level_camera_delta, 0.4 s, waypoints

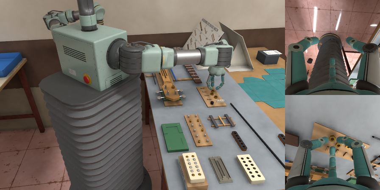R 407 664 1100, 0 100 0, -3 0 -100, 26, tips 0 -21 146, 18 11 147, -18 10 147. L -283 521 1396, 1 100 0, 76 0 64, 80, tips 0 48 147, 42 -24 146, -41 -24 146. Base. Camera 709, -1 55 84, 100 2 0

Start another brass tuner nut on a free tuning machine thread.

R499523501501502499501t500500500i500500500m500500500 L500500500500500500499t500500500i500500500m500500500 B500500500
